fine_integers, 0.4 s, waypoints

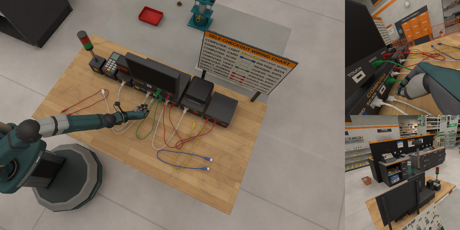R 547 632 916, -1 89 -46, 100 -2 -6, 0, tips 14 42 125, 17 52 126, 6 44 72. Base. Camera 901 252 2088, -15 31 -94, 91 42 0
54739,63190,91595,-15786,-14982,-9055,0,1406,4206,12454,1655,5154,12558,640,4375,7213,0,0,0

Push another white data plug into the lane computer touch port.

50474,57724,94067,-15857,-14941,-8986,0,1632,5575,11962,1948,3641,11962,641,4379,6750,13,0,4
